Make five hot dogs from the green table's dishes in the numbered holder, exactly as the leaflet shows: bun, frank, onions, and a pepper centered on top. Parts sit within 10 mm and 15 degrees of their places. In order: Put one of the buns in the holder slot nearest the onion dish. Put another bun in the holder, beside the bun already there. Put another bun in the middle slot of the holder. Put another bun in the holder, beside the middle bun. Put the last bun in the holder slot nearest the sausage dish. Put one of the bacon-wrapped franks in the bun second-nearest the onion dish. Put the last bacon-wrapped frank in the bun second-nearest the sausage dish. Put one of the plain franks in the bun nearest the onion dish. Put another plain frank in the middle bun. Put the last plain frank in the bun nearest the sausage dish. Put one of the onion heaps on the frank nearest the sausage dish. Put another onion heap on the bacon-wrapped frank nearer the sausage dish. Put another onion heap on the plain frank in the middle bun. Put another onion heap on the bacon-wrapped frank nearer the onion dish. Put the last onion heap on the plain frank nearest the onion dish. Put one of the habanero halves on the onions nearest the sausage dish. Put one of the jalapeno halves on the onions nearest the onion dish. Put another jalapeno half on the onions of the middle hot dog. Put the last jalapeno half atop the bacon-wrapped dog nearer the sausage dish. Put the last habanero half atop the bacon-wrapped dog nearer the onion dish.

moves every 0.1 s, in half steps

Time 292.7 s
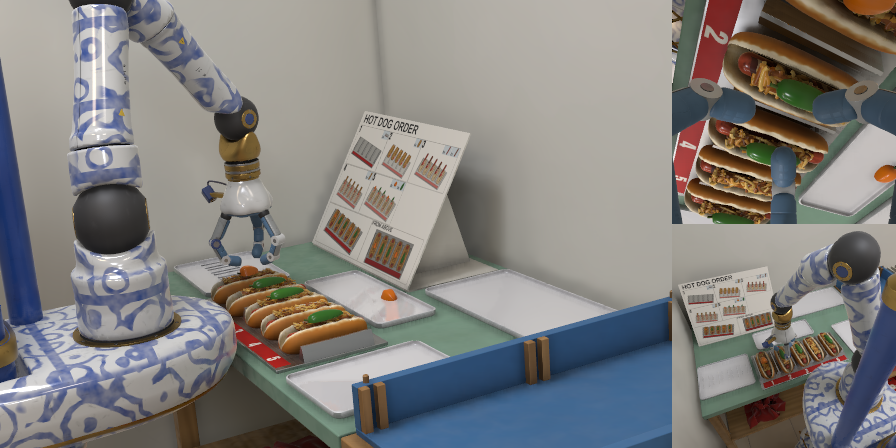C514 R452625708500600500594500534041t500472633i524514633m475514633e412505666

R500490500
hold
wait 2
Rt500498502i502501502m498501502
Rt500487510i512507510m489507510
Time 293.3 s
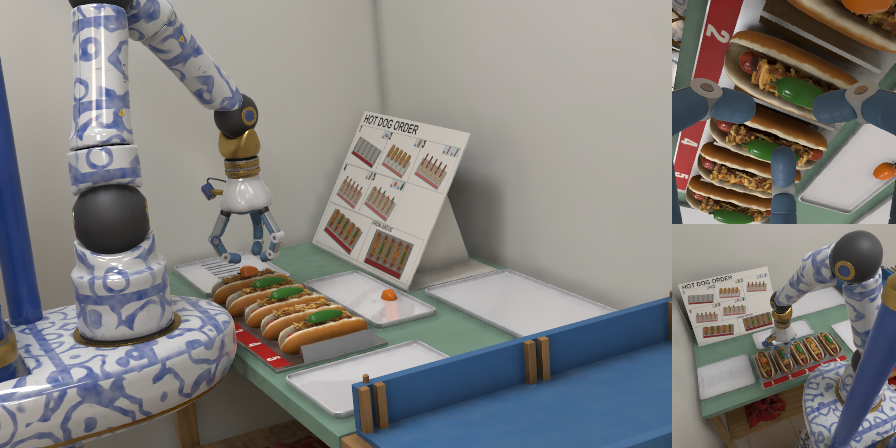C514 R452624708500600500594500534041t500471633i525514633m475514633e412504665

Rt500470514i529516515m472517515
Rt500459512i538522512m462522512
Rt500464505i534520505m465520505
Rt500476499i521512499m478512499
